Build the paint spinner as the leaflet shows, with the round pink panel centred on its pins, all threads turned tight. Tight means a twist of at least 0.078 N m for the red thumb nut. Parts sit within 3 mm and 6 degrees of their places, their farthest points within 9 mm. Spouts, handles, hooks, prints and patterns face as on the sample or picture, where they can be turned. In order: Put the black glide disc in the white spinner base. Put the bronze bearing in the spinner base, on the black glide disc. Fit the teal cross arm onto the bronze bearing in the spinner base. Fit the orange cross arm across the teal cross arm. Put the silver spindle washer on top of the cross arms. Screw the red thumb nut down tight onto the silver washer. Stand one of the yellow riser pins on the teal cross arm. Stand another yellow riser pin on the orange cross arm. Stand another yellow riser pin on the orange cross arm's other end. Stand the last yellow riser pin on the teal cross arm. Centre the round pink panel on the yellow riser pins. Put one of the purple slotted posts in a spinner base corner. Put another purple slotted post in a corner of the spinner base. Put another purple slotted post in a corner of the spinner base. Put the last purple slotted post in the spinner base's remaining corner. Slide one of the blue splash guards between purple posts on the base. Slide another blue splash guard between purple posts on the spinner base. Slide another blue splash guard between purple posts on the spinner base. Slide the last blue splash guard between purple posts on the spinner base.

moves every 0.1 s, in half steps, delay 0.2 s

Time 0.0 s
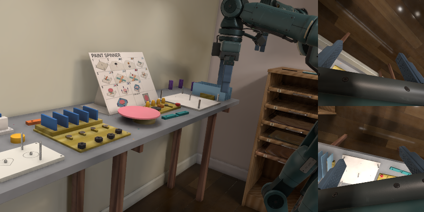C514 R622510608500600499487499401110e682463653 L545533455500600500486500401110e606494412

hold
R500506500 L500506500
R500520500e500518500 L500520500e500518500
R500536500e500536500 L500536500e500536500
R500544500e500546500 L500546500e500544500
R500544500e500544500 L500544500e500544500
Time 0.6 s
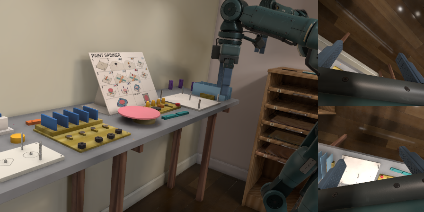C514 R622515608500600499487499401110e682467653 L545537455500600500486500401110e606498412

R500538500e500540500 L500538500e500542500
R500524500e500528498 L500524500e498530500
hold
hold
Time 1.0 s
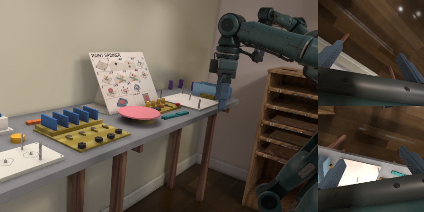C514 R622523608500600499487499401110e682475653 L545545455500600500486500401110e606506412

hold
hold
hold
B502501499
B508502494
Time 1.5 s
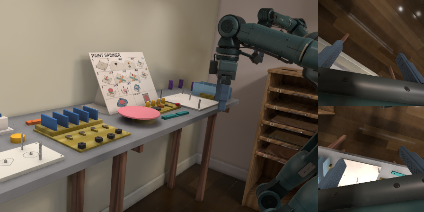C514 R622523608500600499487499401110e682475653 L545545455500600500486500401110e606506412

B517505487
B528508479
B537511472
B545513466
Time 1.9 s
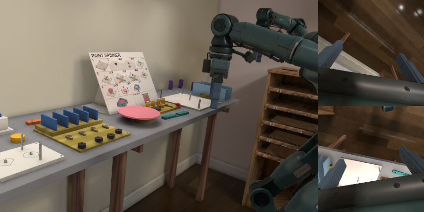C514 R618523609499600499483499401110e680475652 L536545459500600500482500402110e595506414

B552514461
B558515457
B561516454
B563517452
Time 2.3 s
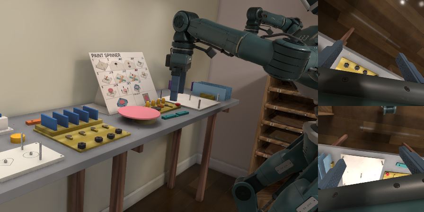C514 R605523613499600499472499404110e672475648 L506545473500600500471500404110e560506422

B564517451
B564517451
B563517453
B559516456
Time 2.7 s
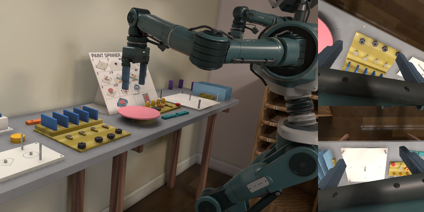C514 R591523621499600499458499409110e662475645 L472545497500600500457500410110e517506438

B553514460
B546512465
B539511470
B531509476
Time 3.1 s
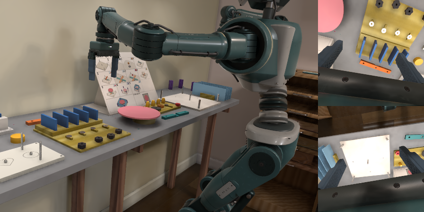C514 R579523629500600499447499415110e652475644 L445545520500600500446500416110e483506457

B521506484
B511503491
hold
hold
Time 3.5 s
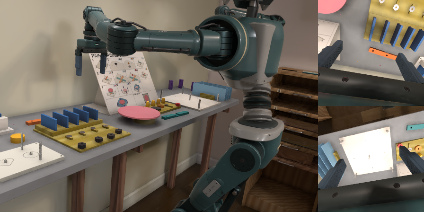C514 R574523633500600499442499418110e649475644 L435545532500600500442500419110e470506466

hold
hold
hold
hold
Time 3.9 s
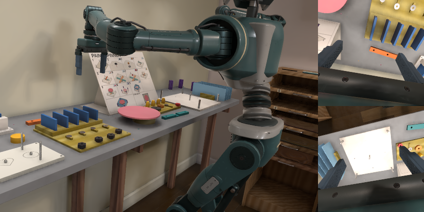C514 R575523632499600500442499418110e649475644 L436545532500600500442500419110e470506466

R500502502498502500500
R498504504496506502500
R497506508495510507500
R493510513493514507500e511526505
R492516515489518507500e511528505
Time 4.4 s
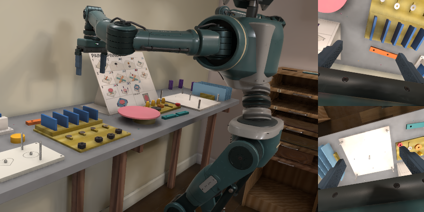C514 R574523633497600497439496421110e650479645 L435545532500600500442500419110e470506466

R490520515487522510500e511542507
R486524518485524512500e509554509
R482530516481526510500e503560512
R476536515479528510500e497566512
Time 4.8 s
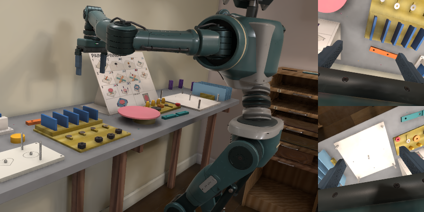C514 R572528637489599488428484432110e652487646 L435545532500600500442500419110e470506466

R469540510477528511500e492574515
R460544505475526509500e482582518
R451550497472522505500e470578520
R443554490472520503500e458578517
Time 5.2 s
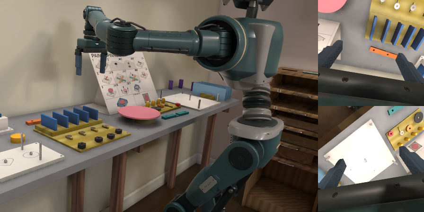C514 R565536639478594474418468453110e650504649 L435545532500600500442500419110e470506466

R433556479474518501500e445578516
R426558466476514499500e435570515
R420554455479510494500e423564515
R415550443481506492500e411556512
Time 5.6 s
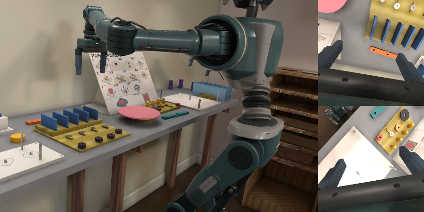C514 R551549634473587459413460471110e638520653 L435545532500600500442500419110e470506466

R414546435485502490500e402544509
R415544427490500487500e398532506
R420542419496498486500e393520500
R426538416503494488500e391508496
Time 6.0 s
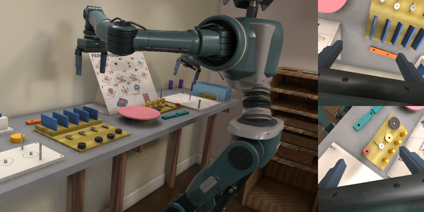C514 R532559620480584450409465478110e616531655 L435545532500600500442500419110e470506466

R434536419509492487500e390500490
R443534424515492486500e392486486
R452532429519494488500e399474483
R459532438523494491500e407470478
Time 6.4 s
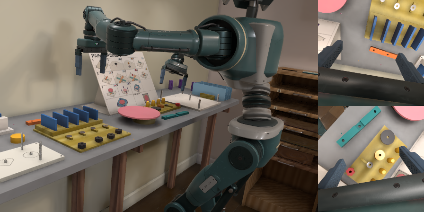C514 R517567603492589454407476471110e592531653 L435545532500600500442500419110e470506466

R464530450525494493500e415466476
R469528461528494495500e420462473
R475524471528494497500e430462472
R477522478526496499500e442466472
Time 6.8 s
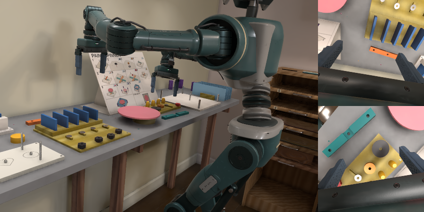C514 R509574592499596472408489463110e573523648 L435545532500600500442500419110e470506466

R481518488524498499500e451466473
R483516494522498499500e459468476
R486512498518498502500e467474480
R490508499514498502500e476480483
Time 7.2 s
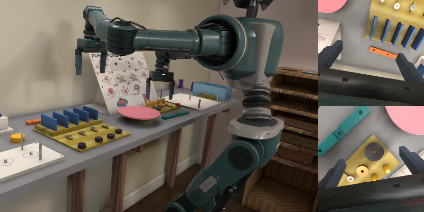C514 R505579589501600491409497460110e561516642 L435545532500600500442500419110e470506466

R494504501510498501500e482486486
R496502500506498501500
R498502500
hold
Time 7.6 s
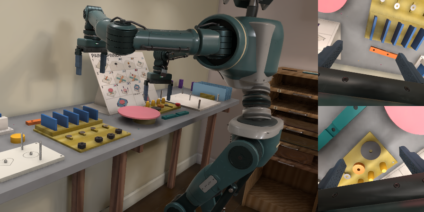C514 R503580589500600499409500458110e557512639 L435545532500600500442500419110e470506466

hold
R500514502502502500460
R501528506504502498460
R503538506502500498460
R500540504500500500462
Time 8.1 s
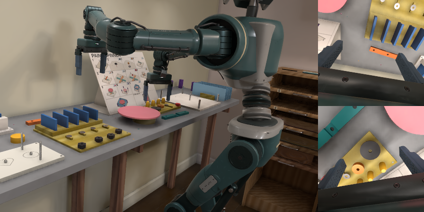C514 R503582589500600500409500459104e557514639 L435545532500600500442500419110e470506466

R500534502
R500522500
R500510498
hold
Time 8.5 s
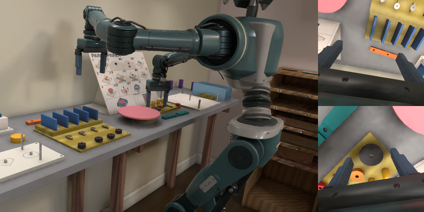C514 R503590590501600501409501459068e557517638 L435545532500600500442500419110e470506466

hold
R500500500500500500478
hold
hold
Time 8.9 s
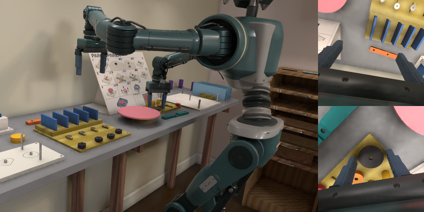C514 R503590590501600501409501459059e557518638 L435545532500600500442500419110e470506466

hold
hold
hold
R502484504 L511502491500494500500
R510468513 L524504477500486500500
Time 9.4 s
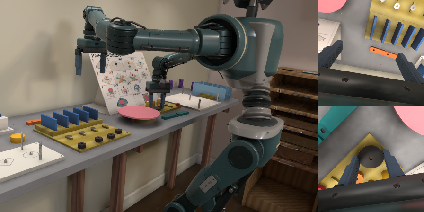C514 R503590590501600501409501459049e557518638 L435545532500600500442500419110e470506466

R524462537 L542506459500478500500
R540462564 L554510447500472500500
R549468579 L560512443500468500500
R552476583 L562512441500466500500
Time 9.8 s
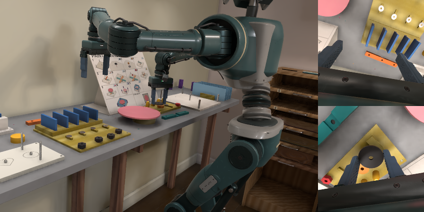C514 R508583598500600501409501459049e564513645 L444547524500600500455500411110e474507455

R552482583 L564510440500466498500
R552486585 L562510441500466498500
R552488585e578480531 L562512441500466500500
R554490584 L562512441500466500500
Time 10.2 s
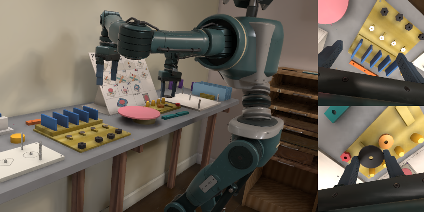C514 R520579616500600500409500459049e582509655 L457549510500600500479500402110e484505440

R554492582 L562512441500466498500
R552494585 L558510443500468498500
R552494585 L545508457500476500500
R554496584 L529506473500484500500
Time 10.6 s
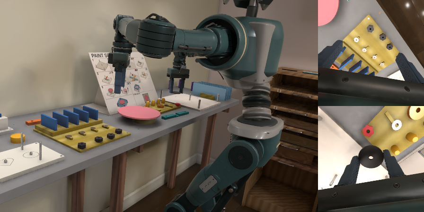C514 R532577634500600500409500459049e600506660 L470552497499600501505501400110e498501427

R554498584 L515504486500492498500
R552500585
R552504583
R549508577
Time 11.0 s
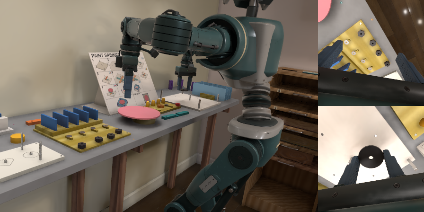C514 R543576653500600500409500459049e616506660 L474553494500600501513501401110e503499423

R534516554
R520520532
R508514513
hold
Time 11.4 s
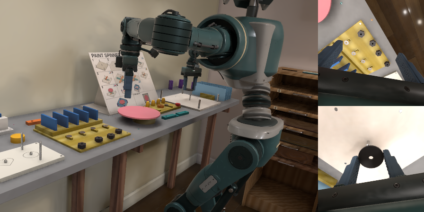C514 R551579665501600500409501459049e624506659 L474553494500600501513501401110e503499423

hold
hold
R503500490
R506502479
R507502477
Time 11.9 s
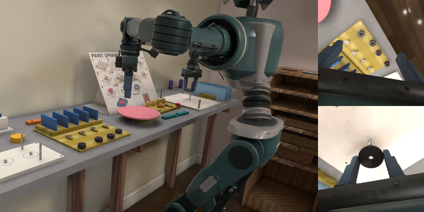C514 R552580665501600500409501459049e624506659 L474553494500600501513501401110e503499423

R506504483
R503510492
R502514498
R500518500e492500501
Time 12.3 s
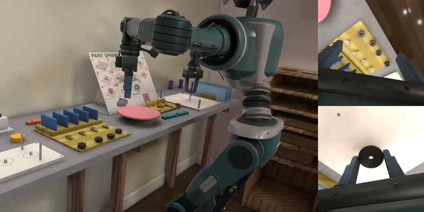C514 R553580661501600500409501459049e625507659 L474553494500600501512501401110e503499423

R500520500e492498501 Le500506500
R500516500
R498508500
hold
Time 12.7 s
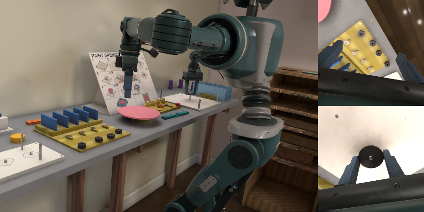C514 R553585661501600500409501459049e624507659 L474553494500600501512501401110e503500423

R502502498
hold
R502504500
R500502502
